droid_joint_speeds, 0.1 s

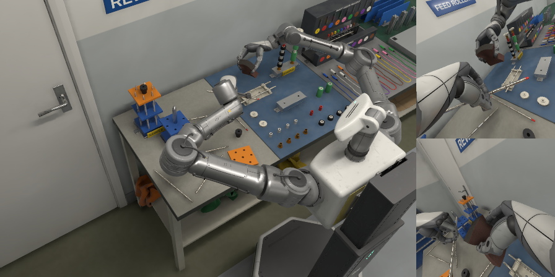R joints 77 53 -50 94 114 -50 42, 676 -17 256, -40 70 -59, 87 50 0, 36, tips 13 20 135, 25 73 136, 7 71 136, -11 78 132. L joints 98 75 -87 131 64 -38 63, 602 103 213, 13 -23 -96, -80 55 -24, 0, tips 18 -43 123, 19 -59 124, 7 -48 68, -11 -47 60. Torso joints 568. Base. Camera -315 826 1362, 52 -34 -78, -54 -84 1

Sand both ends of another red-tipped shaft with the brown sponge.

[-0.17, -0.03, 0.05, 0.01, 0.05, 0.08, -0.07, 0.80, 0.000, 0.000, 0.000, 0.000, 0.000, 0.000, 0.000, 0.000, 0.000, 0.000, 0.000, 0.000, 0.09, -0.31, 0.12, 0.14, -0.14, -1.30, 1.70, 1.00, 0.000, 0.000, 0.000, 0.000, 0.000, 0.000, 0.000, 0.000, 0.000, 0.000, 0.000, 0.000, -0.001, 0.000, 0.000, 0.00]
